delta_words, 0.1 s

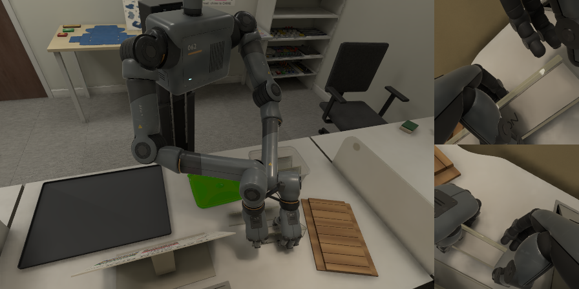R 181 725 382, 7 90 43, 16 42 -90, 40, tips 16 19 124, 26 75 125, 6 75 124, -13 40 65. L 283 798 384, 0 100 4, -17 -4 98, 48, tips 17 8 123, 24 -57 123, 6 -56 122, -13 -55 118. Base. Camera 814, 5 68 73, 100 -7 0

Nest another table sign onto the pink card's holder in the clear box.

R left 37 up 10 away 27 tipnear 5 tipright 1 open 1t500500500i500500500m500500500r500500501 L up 14 close 15t499489502i500502499m500504498r500504498 B500500500
